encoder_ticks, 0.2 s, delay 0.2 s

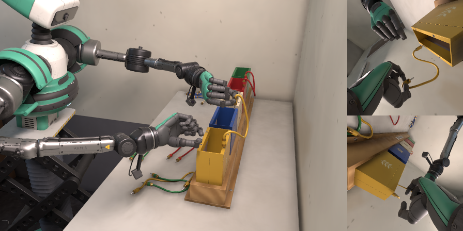R joints 61 83 -68 111 68 11 -75, 603 -293 212, 99 -10 -3, 10 99 4, 10, tips 18 29 106, 18 65 108, 6 42 71, -10 41 61, -21 39 56. L joints 87 2 -74 60 74 -13 -89, 696 -204 289, 95 -31 -8, 31 95 3, 0, tips 18 -35 107, 20 -56 108, 7 -45 63, -10 -43 56, -22 -42 51. Torso joints 247. Base. Camera 588 -1080 641, -8 90 -42, 100 8 -1
2747,2989,1271,3316,2820,2178,1198,10,18,29,106,18,65,108,6,42,71,-10,41,61,-21,39,56,3043,2076,1203,2730,2895,1899,1032,0,18,-35,107,20,-56,108,7,-45,63,-10,-43,56,-22,-42,51,247,0,0,2048

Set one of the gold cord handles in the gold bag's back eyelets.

2750,2995,1264,3316,2801,2184,1220,11,18,28,107,18,65,108,6,44,74,-10,40,65,-21,39,59,2969,2093,1188,2763,2773,1943,1112,0,20,-47,102,22,-42,97,7,-44,63,-10,-43,56,-22,-42,51,247,0,0,2048
